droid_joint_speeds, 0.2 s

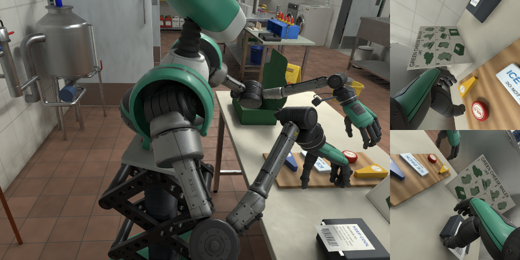R joints 36 44 -23 136 40 -96 24, 445 -165 936, 6 -12 -99, 93 38 1, 75, tips 15 2 125, 21 91 126, 4 92 125, -13 92 122, -28 92 108. L joints 59 24 -32 85 50 -75 -43, 652 123 917, 36 16 -92, -41 91 0, 59, tips 15 -10 124, 21 -84 125, 4 -84 125, -13 -84 122, -28 -87 109. Torso joints 216. Base. Camera 177 -778 1402, -10 87 -49, 99 13 3

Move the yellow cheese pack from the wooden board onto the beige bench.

[0.03, -0.04, -0.07, 0.02, -0.17, -0.13, 0.23, 0.22, 0.000, 0.000, 0.000, 0.000, 0.000, 0.000, 0.000, 0.000, 0.000, 0.000, 0.000, 0.000, 0.000, 0.000, 0.000, 0.36, -0.36, -0.08, -1.01, 0.00, 0.36, -0.42, 0.39, 0.000, 0.000, 0.000, 0.000, 0.000, 0.000, 0.000, 0.000, 0.000, 0.000, 0.000, 0.000, 0.000, 0.000, 0.000, 0.000, 0.000, 0.000, 0.00]
